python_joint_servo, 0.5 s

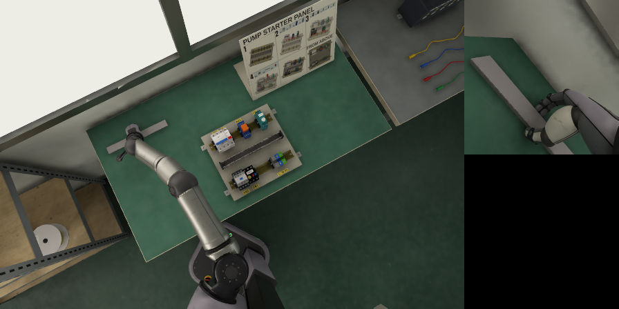R joints 96 35 32 48 98 30 -119, 650 -395 12, 0 0 -100, 81 -58 0, 31, tips 13 17 105, 20 60 105, 5 60 105, -8 34 55. Torso joints 805. Base. Camera 155 -335 1204, 7 -15 -99, -89 -46 0
arm.servo_j([1.682, 0.617, 0.558, 0.839, 1.705, 0.520, -2.083])
arm.gripper.move(0.031)
arm.move_thumb(0.013, 0.017, 0.105)
arm.move_index(0.020, 0.060, 0.105)
arm.move_middle(0.005, 0.060, 0.105)
arm.move_ring(-0.008, 0.034, 0.055)
torso.move(0.805)
base.move(0.000, 0.000, 0.000)

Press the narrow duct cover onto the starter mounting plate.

arm.servo_j([1.681, 0.616, 0.558, 0.838, 1.705, 0.520, -2.082])
arm.gripper.move(0.010)
arm.move_thumb(0.014, 0.036, 0.100)
arm.move_index(0.019, 0.052, 0.104)
arm.move_middle(0.005, 0.051, 0.103)
arm.move_ring(-0.008, 0.034, 0.053)
base.move(0.000, 0.000, 0.001)
